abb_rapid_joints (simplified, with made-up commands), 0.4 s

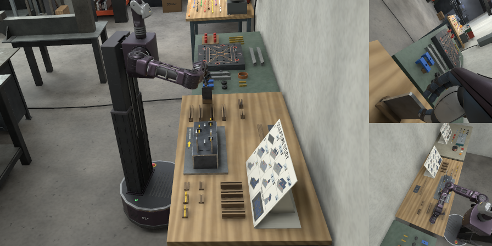R joints 77 10 -101 106 58 -44 0, 371 173 133, 25 5 -97, -20 98 0, 19, tips 13 24 105, 20 55 106, 6 55 105, -8 34 55, -18 32 50. Torso joints 772. Base. Camera 825 -1854 1246, -24 79 -56, 97 24 -7
MoveAbsJ [76.9,9.6,-101.4,106.0,58.5,-43.6,-0.2], v10, fine, tool0;
g_MoveTo 18.8;
Set_thumb [12.8,23.6,104.5];
Set_index [20.0,54.9,105.7];
Set_middle [5.7,55.0,105.0];
Set_ring [-8.0,33.6,55.2];
Set_little [-18.0,32.4,50.2];
Set_torso [772.3];
Set_base [0.0,0.0,0.0];

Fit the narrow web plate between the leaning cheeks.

MoveAbsJ [74.8,9.1,-102.6,104.0,56.8,-42.5,-1.0], v50, fine, tool0;
g_MoveTo 18.7;
Set_thumb [13.0,23.7,104.5];
Set_middle [5.6,55.1,105.0];
Set_little [-17.7,32.7,49.5];
Set_base [-0.1,-0.3,0.0];
